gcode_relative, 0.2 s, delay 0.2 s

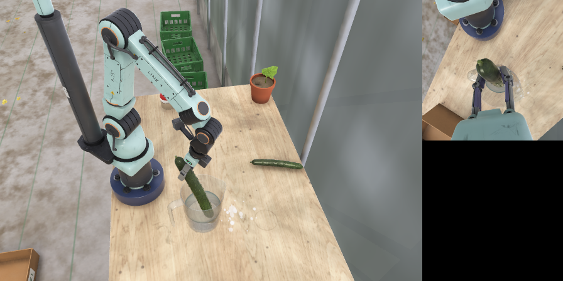R 21 -197 200, -3 34 -94, 100 4 -2, 31. Camera -386 -562 920, 55 39 -74, 58 -82 0

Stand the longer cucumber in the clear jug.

G91 G1 X-0.7 Y-0.6 Z-4.5 A0.0 B0.0 C0.0 S24.3
